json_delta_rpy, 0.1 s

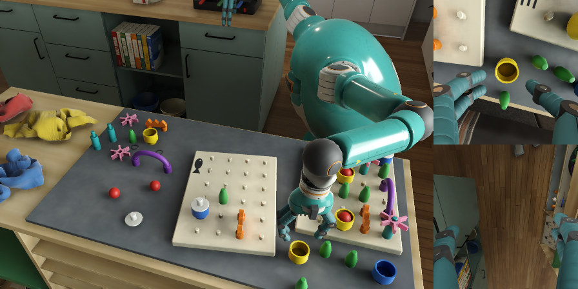R 363 -377 1057, 0 1 -100, 32 95 1, 126, tips 0 -75 146, 12 74 147, -12 74 147. L 288 689 963, 2 0 -100, -99 12 -2, 55, tips 0 37 146, 12 -35 147, -12 -35 146. Base. Camera 501 1179 1661, -3 -76 -65, -100 6 -2

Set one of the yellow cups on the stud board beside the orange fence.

{"left": {"position": {"x": -0.3, "y": 0.7, "z": -3.4}}}
